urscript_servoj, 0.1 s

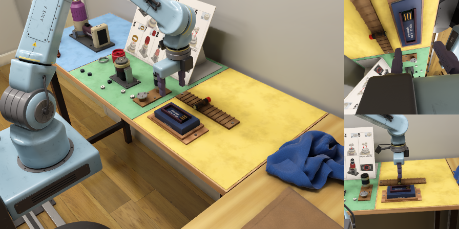R joints -20 32 -66 115 17 67 8, 433 -204 983, 1 0 -100, -100 1 -1, 61. Torso joints 476. Camera -147 -903 1549, 49 63 -60, 76 -65 -6
servoj([-0.3511, 0.5516, -1.1604, 2.0015, 0.3021, 1.1646, 0.1416])
rq_move(39)
set_torso([0.476])

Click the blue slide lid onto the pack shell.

halt
